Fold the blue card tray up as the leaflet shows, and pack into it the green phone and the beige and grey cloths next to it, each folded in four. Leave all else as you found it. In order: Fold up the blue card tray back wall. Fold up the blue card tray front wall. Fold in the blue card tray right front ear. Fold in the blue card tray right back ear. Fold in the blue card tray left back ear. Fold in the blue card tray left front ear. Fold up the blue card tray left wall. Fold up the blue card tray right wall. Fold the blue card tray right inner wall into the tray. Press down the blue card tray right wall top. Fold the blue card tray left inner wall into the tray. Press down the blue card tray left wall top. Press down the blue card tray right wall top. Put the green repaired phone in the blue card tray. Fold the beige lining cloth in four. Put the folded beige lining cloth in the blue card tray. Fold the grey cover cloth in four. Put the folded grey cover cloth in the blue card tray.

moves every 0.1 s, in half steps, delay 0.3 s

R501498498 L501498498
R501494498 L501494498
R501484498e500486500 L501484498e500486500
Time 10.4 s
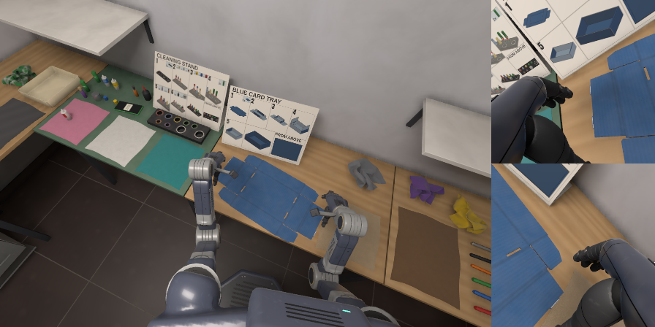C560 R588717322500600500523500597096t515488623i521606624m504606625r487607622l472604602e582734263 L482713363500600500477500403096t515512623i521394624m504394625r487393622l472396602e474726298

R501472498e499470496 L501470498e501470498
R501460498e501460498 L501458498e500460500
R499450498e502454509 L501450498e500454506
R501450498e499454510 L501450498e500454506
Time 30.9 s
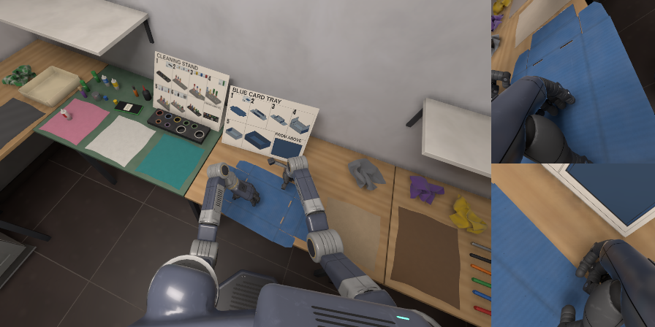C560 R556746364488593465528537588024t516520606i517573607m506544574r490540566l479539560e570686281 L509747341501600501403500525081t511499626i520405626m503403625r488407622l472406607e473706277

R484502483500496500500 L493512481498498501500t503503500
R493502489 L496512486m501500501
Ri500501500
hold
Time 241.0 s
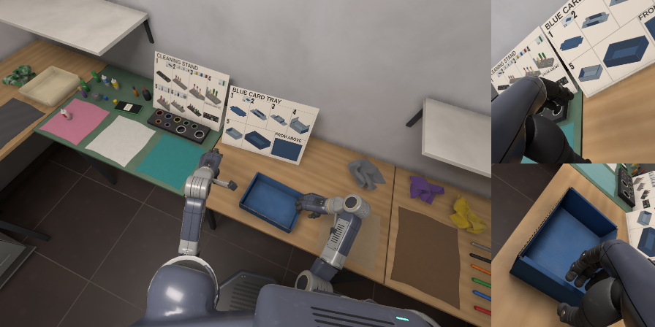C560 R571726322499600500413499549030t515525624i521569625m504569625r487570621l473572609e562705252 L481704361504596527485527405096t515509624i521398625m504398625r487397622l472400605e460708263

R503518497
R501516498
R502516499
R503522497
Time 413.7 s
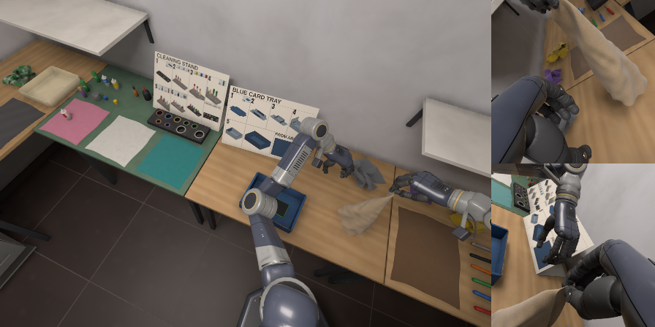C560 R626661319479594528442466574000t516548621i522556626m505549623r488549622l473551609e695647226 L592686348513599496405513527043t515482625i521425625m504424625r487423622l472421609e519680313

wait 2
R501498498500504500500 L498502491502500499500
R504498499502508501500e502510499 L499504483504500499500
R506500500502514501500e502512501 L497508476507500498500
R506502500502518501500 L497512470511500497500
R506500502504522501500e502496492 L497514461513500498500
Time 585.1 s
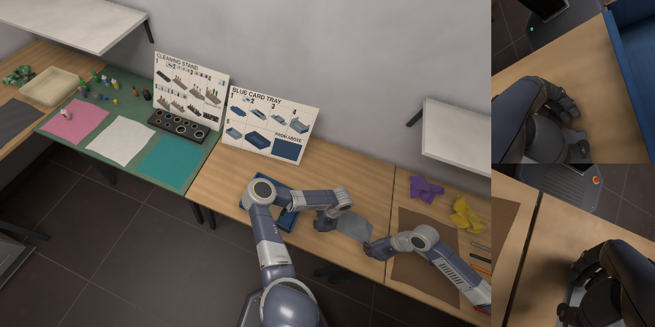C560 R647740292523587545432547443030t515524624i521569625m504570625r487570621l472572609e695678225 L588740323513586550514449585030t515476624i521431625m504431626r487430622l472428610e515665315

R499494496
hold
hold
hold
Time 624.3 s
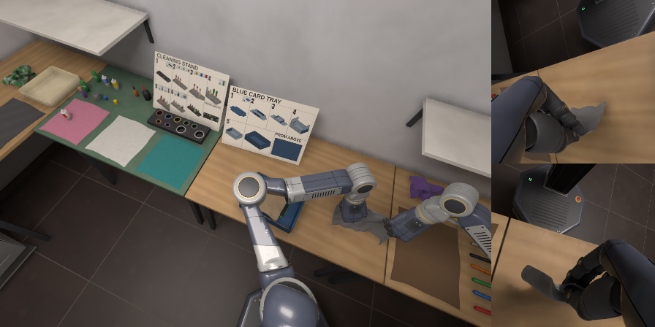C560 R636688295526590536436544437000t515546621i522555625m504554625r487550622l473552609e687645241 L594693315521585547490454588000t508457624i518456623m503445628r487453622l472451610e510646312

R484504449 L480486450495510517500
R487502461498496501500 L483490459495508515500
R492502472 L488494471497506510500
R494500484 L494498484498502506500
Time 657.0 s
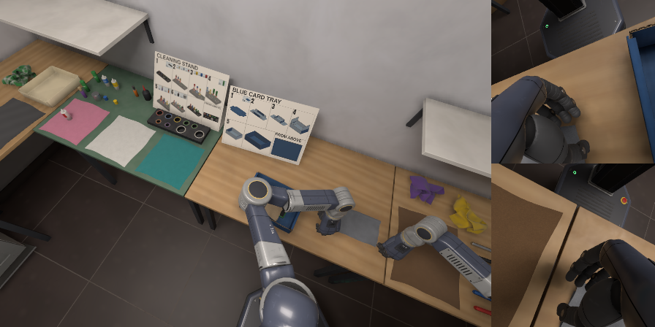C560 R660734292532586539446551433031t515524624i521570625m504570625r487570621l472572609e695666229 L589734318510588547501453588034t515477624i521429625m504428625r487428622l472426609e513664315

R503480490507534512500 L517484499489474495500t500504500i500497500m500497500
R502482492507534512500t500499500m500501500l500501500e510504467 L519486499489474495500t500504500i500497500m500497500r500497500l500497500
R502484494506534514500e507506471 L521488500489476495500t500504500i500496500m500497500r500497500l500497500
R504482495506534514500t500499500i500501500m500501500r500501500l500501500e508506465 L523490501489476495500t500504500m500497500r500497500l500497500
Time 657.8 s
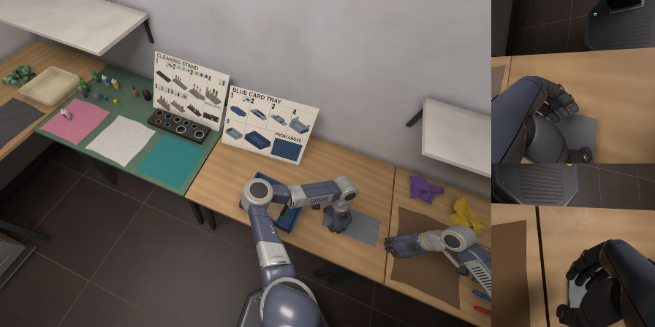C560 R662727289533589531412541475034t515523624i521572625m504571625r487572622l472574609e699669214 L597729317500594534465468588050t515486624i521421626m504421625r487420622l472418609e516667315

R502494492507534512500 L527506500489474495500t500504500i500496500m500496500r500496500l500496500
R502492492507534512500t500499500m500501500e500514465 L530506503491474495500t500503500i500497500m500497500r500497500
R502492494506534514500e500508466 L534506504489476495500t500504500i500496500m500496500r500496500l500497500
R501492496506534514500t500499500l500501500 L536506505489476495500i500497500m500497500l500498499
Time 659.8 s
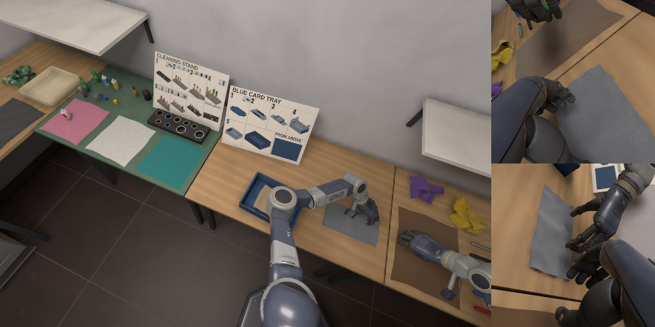C560 R664719286520596521431499572039t515520624i521574625m504574625r487575622l473576609e697679186 L632737321501600499410501543084t514503624i521403626m504404625r487403622l473403606e536678314

L498512501500498500500
L498524501500496500500
L497530503500494500500
L497530503
L496524501
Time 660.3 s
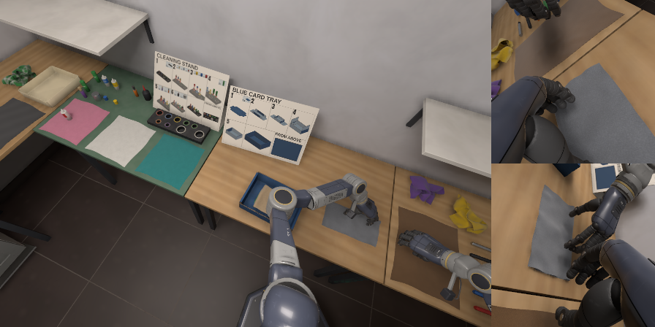C560 R664719286521596521431499572039t515520624i521574625m504574625r487575622l473576609e697679186 L632739321500600499409501542084t514503624i521403626m504404625r487403622l473403606e536679314

L496518499
L496516499
L499514498
L499508498
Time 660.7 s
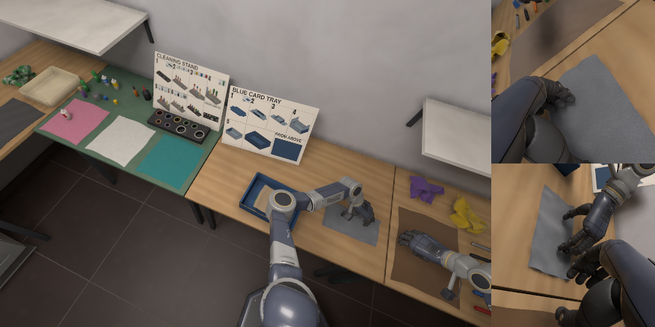C560 R664719286521596521431499572039t515520624i521574625m504574625r487575622l473576609e697679186 L632746322500600499408501540084t514503624i521403626m504404625r487403622l473403606e537683312

Lt501500500
Lm500499501
Lt501498501i500502500m500501501r500502500l500501500
Lt501492501i500503500m500503500r500506500l500504502
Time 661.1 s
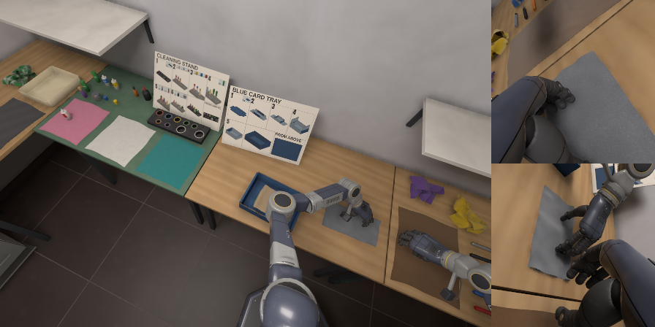C560 R664719286521596521431499572039t515520624i521574625m504574625r487575622l473576609e697679186 L632747322501600499408501540085t514503624i521403626m504404625r487403622l473403606e537684312

L496506499t501485501i499506501m500504500
Lt501478500i499509501m500506500
Lt501478500i500509501m500507500r500502500l500501500
Lt501481499i500509500m500507500r500504500l500503501
Li500508499m500507500r500507500l500506501
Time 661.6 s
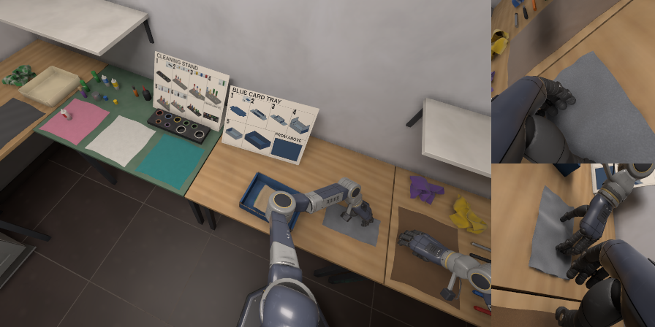C560 R663719286521596521431499572039t515520624i521574625m504574625r487575622l473576609e697679186 L632747322500600499408501540076t515498625i521408626m504407625r487409622l473408608e537684312

Lt501495499i500507499m500507500r500509500l500509501
Lm500506500r500509500l499506500
Lt500503500i500502500m500502500r500504500l500503500
L494506498500500500500t500509500i500498500m500497500r500497500l500496500
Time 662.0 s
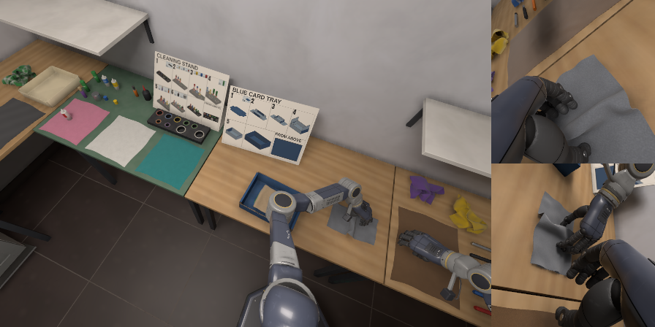C560 R664719286521596521431499572039t515520624i521574625m504574625r487575622l473576609e697679186 L632747322500600499408501540047t515479624i521417626m504417625r487416622l473414609e537684312

Lt500513501i500495500m500495501r500493500l500495500
Lt500514501i500495500m500494501l500497500
Lt500513500i500495499m500495500l500499500
Lt500510500i500498500m500496500l500499500
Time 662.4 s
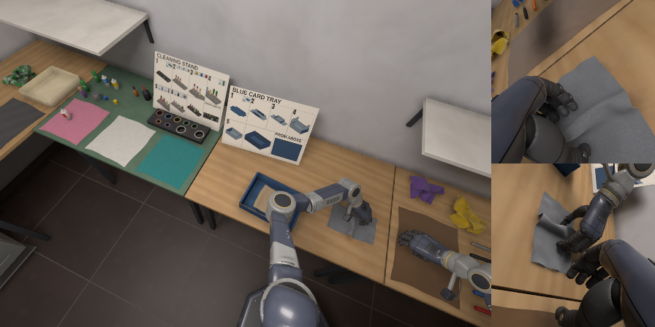C560 R664719286521596521431499572039t515520624i521574625m504574625r487575622l473576609e697679186 L632747322501600499408501539050t515482624i521418626m504417625r487418622l473415609e537684312

Lt501508499
L496506499i500501500l500498500
Ll500499500
Lt501495500i500502500m500500501r500505500l500505500
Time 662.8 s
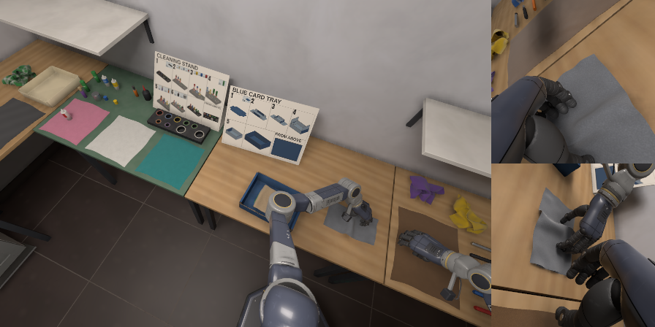C560 R664719286521596521431499572039t515520624i521574625m504574625r487575622l473576609e697679186 L632747322501600499408501539067t514495624i521412625m504413625r487413622l472412609e537684312

Lt501488501i500504500m500503500
Lt501483500i500507500m500504500l500505500
Lt500487500i500505500m500504500r500503500l500502500
Lt500492500i500503500m500504500r500504500l500503500
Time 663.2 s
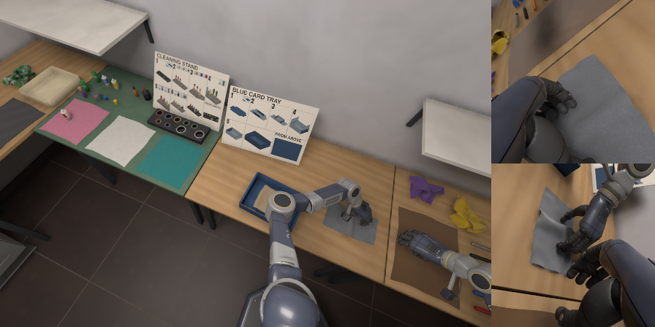C560 R664719286521596521431499572039t515520624i521574625m504574625r487575622l473576609e697679186 L632747322501600499408501539066t515495624i521414625m504414625r487417622l473416610e536685312

Li500503500m500504500r500506500l500505500
Lm500504500l500505500
Lt500499500i500501500l500503500
Lt500501500i500499500m500499500r500497500l500497500
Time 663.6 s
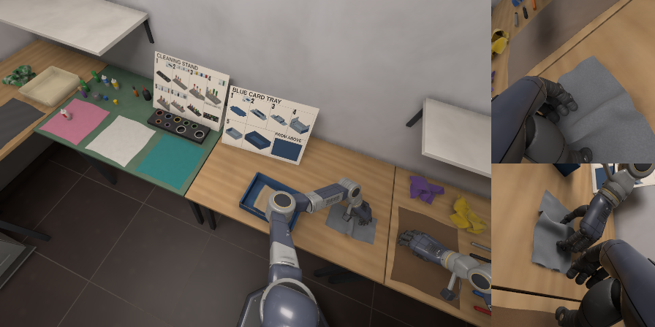C560 R664719286521596521431499572039t515520624i521574625m504574625r487575622l473576609e697679186 L632747322500600499408501539053t515486624i521419625m504418625r487421622l473419609e537684312

Lr500495500l500495500
L496506499499500498500t500502500r500495500l500495500
Lt500497500i500502500m500501500r500504500l500504500
Lt501490499i500505500m500503500
Lt501482498i500509499m500505500
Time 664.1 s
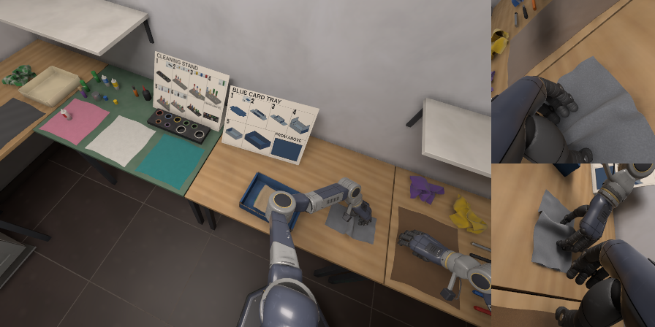C560 R664719286521596521431499572039t515520624i521574625m504574625r487575622l473576609e697679186 L632747322501600499408501539052t515486624i521420625m504419625r487420622l473418609e536685312

Lt502477496i500511498m500506499l500502500
Lt502481496i500511498m500507499r500503500l500503500
Lt501487497i500510499m500507499r500505500l500506500
Lt500492498i500508499m500506500r500506500l500506500
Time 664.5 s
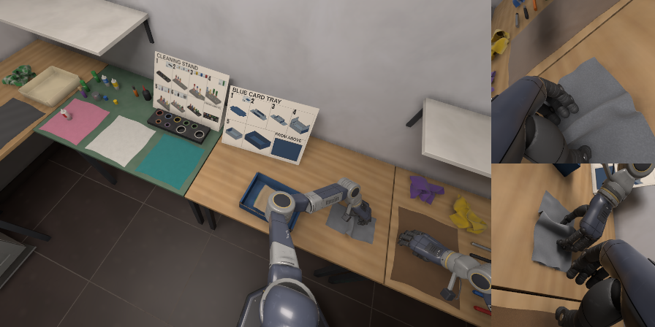C560 R664719286521596521431499572039t515520624i521574625m504574625r487575622l473576609e697679186 L632747322501600499408501539042t515480623i521424625m504422625r487425622l473423609e536685312

Li500506499m500505500r500506500l500506500
L496504499500500500500t500500501i500504500r500506500l500505500
Lt499505503i500501501m500502501l500504500
Lt499507503i500498501r500504500l500504500
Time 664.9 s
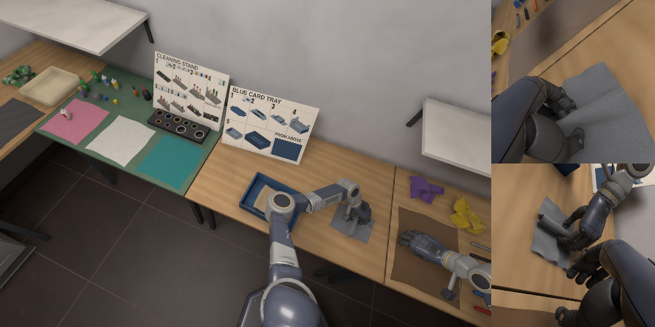C560 R664719286521596521431499572039t515520624i521574625m504574625r487575622l473576609e697679186 L632748322502600499408502539012t517460620i521435623m504430623r487429622l473428610e536685312

Lt499507502i500498501
Lt500505502m500501501r500503500l500503500
Lt500505502i500498501
Lt500505502i500497501m500500501
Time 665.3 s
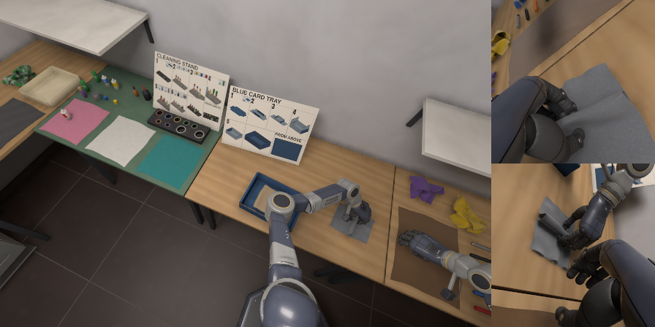C560 R664719286521596521431499572039t515520624i521574625m504574625r487575622l473576609e697679186 L632748322502600499408503539013t515463622i521438624m504433624r487436622l472434610e536685312

Li500498501m500500501r500501500l500501500
L494506500
hold
Lt500505501r500499500l500499500
L494506500500500500500t500504501i500500501m500503500r500497500l500497500
Lt500499500i500501500m500501500r501500500l500500499
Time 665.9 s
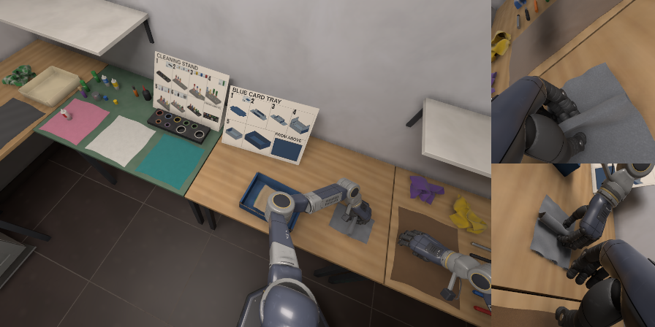C560 R664719286521596521431499572039t515520624i521574625m504574625r487575622l473576609e697679186 L632747322502600499408503539017t515467623i521436625m504433625r487439622l473437610e536685312

L496506499498500499500t501492498i500504499m500502499r500501500l500501500
Lt501485496i500508498m500504499r500503500l500503500
Lt502484495i500508498m500504499
L496504499500500500500i500507498m500504499
Lt501490496i500507498m500504499r500502500l500502500
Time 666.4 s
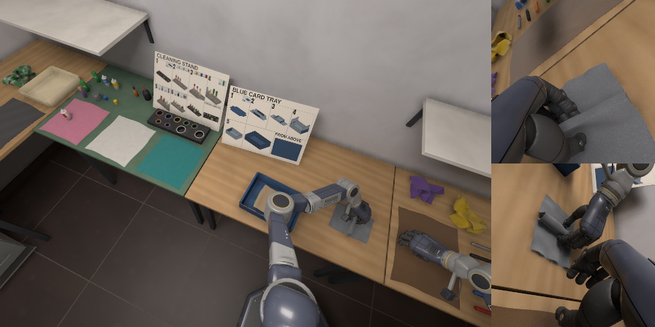C560 R664719286521596521431499572039t515520624i521574625m504574625r487575622l473576609e697679186 L632748322503600498408504539012t515463623i521438625m504435624r488438622l473436609e536686312

hold
L497504497501500498500i500507498
Lr500502500l500501500
Lt501490497
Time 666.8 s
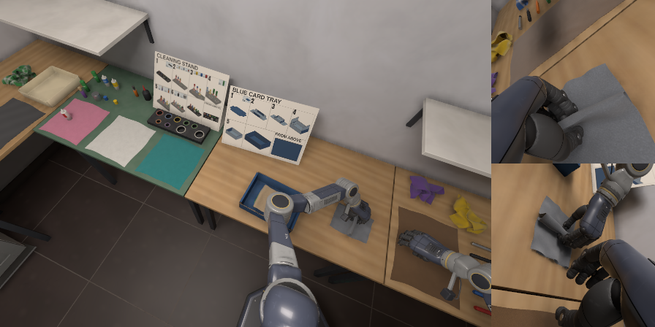C560 R664719286521596521431499572039t515520624i521574625m504574625r487575622l473576609e697679186 L632748322504600498408504539003t516457621i521441624m504439624r487440622l473439609e535686312

Li499507498l500501500
Lm500503500
Lt502490496r500502499l500501500
L498506499i500509497m500504499l500501500
Le506494502
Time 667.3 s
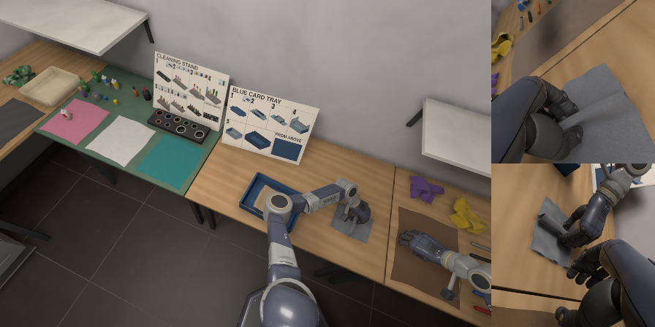C560 R663719286521596521431499572039t515520624i521574625m504574625r487575622l473576609e697679186 L632748322505600498408505539001t515456621i521441624m504439624r487441622l473440609e535686312

Lr500502500l500501500
hold
hold
L497502497
L497498497499500502500t501489496
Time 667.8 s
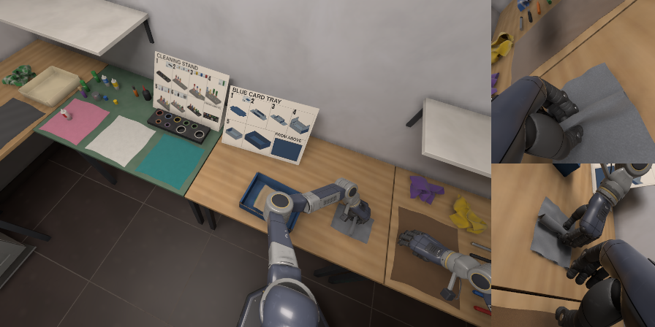C560 R664719286521596521431499572039t515520624i521574625m504574625r487575622l473576609e697679186 L632748322505600498408505539001t516456621i521441624m504440624r487443622l473442609e535685312

L499494498
L499490498m500503499
L499486498502500501500
L498482499m500504499l500501500
L498480499i499509497
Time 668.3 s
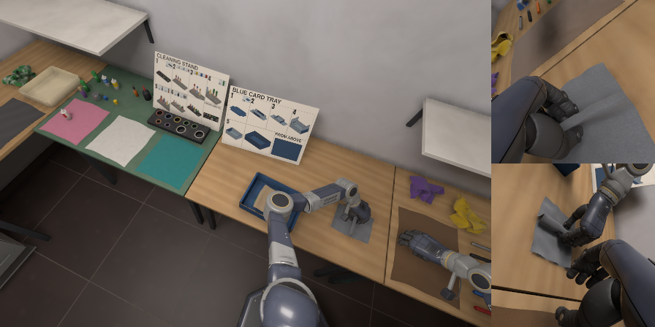C560 R664719286521596521431499572039t515520624i521574625m504574625r487575622l473576609e697679186 L632747322504600498408504539000t515456622i521441624m504440624r487443622l473442609e535685312

L498480501499500502500
L496480499r500501500
L497478497t502488495
L498474499
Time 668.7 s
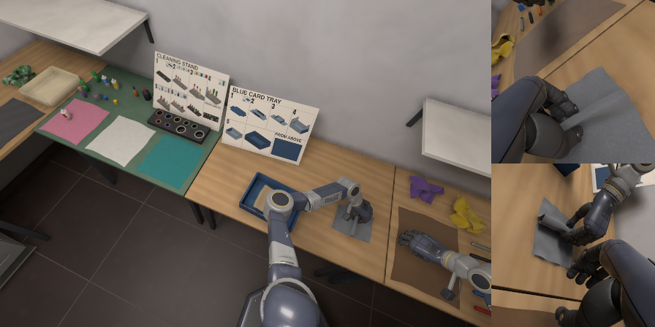C560 R664719286521596521431499572039t515520624i521574625m504574625r487575622l473576609e697679186 L632744322503600498408504539000t515456622i521441625m504441625r487444622l473443609e535683313

L500468500
L499468498
L497468497
L498468499501500502500e501474504
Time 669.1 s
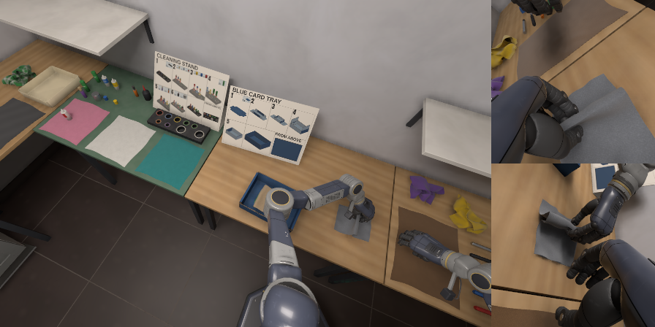C560 R664719286521596521431499572039t515520624i521574625m504574625r487575622l473576609e697679186 L632738322502600498408503539000t515456622i521441625m504441625r487444622l473443609e534680314

L498468499
L500470500
L500468500
L500468500
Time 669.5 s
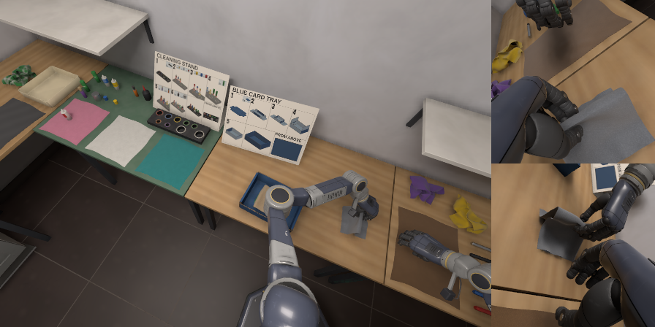C560 R664719286521596521431499572039t515520624i521574625m504574625r487575622l473576609e697679186 L632732322502600499408502539000t515456622i521441625m504441625r487444622l473443609e534676315

L499468498
L496472499
L493474502501500502500
L491476502
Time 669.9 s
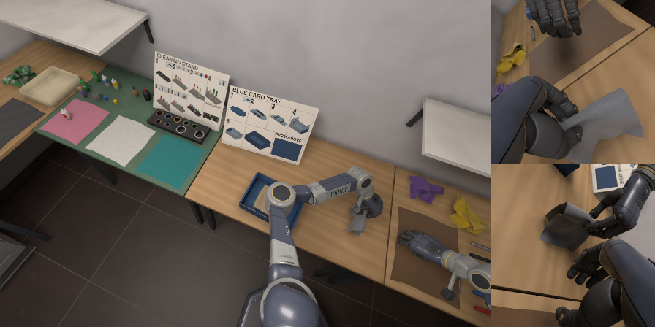C560 R664719286521596521431499572039t515520624i521574625m504574625r487575622l473576609e697679186 L632724322501600499408502539000t515456622i521441625m504441625r487444622l473443609e534672315

L492476500e501484502
L491476502e501482502
L492476500501500502500
L494484498
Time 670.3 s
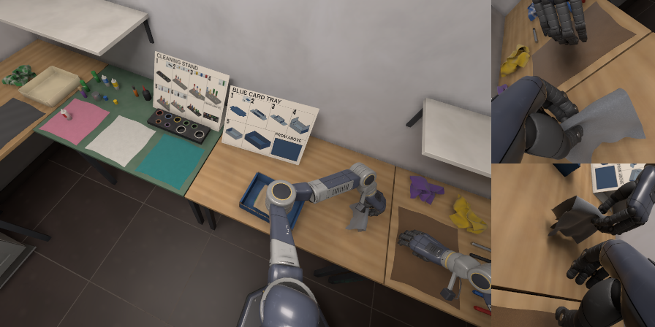C560 R664719286521596521431499572039t515520624i521574625m504574625r487575622l473576609e697679186 L631719322500600499408500539000t515456622i521441625m504441625r487444622l473443609e534669316

hold
hold
hold
hold
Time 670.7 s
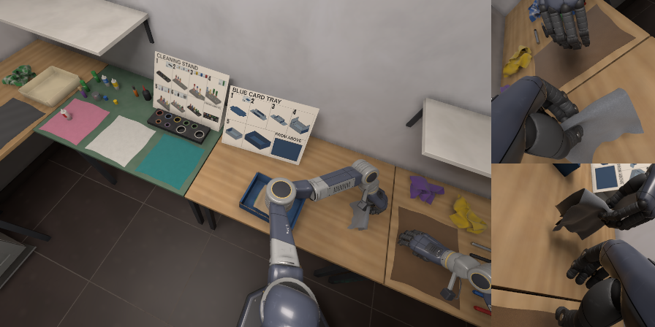C560 R664719286521596521431499572039t515520624i521574625m504574625r487575622l473576609e697678186 L630715323499600500408499539000t515456622i521441625m504441625r487444622l473443609e533666316

hold
hold
hold
hold
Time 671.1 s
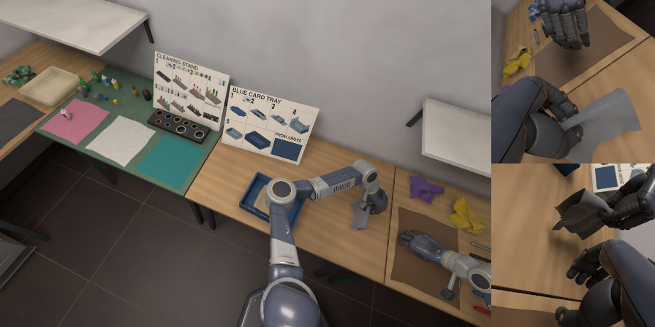C560 R664719286521596521431499572039t515520624i521574625m504574625r487575622l473576609e697678186 L630715323499600500408499539000t515456622i521441625m504441625r487444622l473443609e533666316

hold
hold
hold
hold
